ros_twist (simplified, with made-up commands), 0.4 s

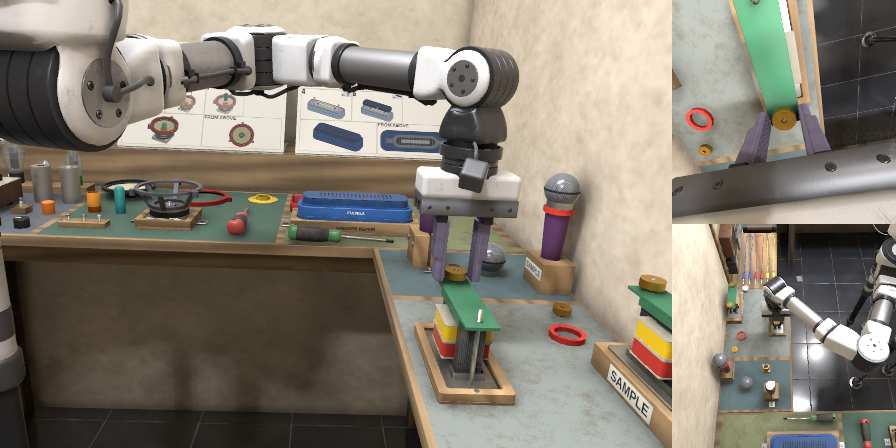R 661 -42 97, 0 0 -100, -96 29 0, 33. Base. Camera 316 -563 329, 32 90 -29, 94 -32 5

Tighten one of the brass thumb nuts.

twist: {linear: {x: 0.000, y: 0.000, z: 0.002}, angular: {x: 0.00, y: 0.00, z: 2.09}}
gripper: {position: 0.033}
cmd_vel: {linear: {x: 0.000, y: 0.000}, angular: {z: 0.000}}
